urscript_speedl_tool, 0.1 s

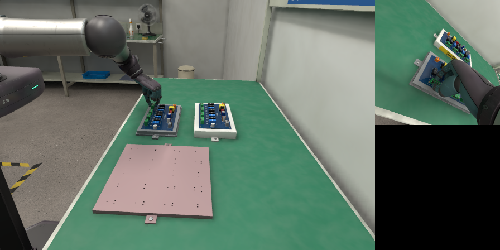R -141 392 978, -1 100 0, 100 0 -8, 0, tips 15 37 124, 16 59 125, 7 45 63, -10 43 55, -22 42 51. Base. Camera 422, 1 45 89, 100 -2 0

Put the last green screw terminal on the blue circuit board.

speedl(in_tool([0.003, 0.007, 0.017, 0.00, 0.00, 0.00]), a=5)
rq_move(255)
set_thumb([0.000, 0.000, 0.000])
set_index([0.000, 0.000, 0.000])
set_middle([0.000, 0.000, 0.000])
set_ring([0.000, 0.000, 0.000])
set_little([0.000, 0.000, 0.000])
set_base([0.000, 0.000, 0.00])
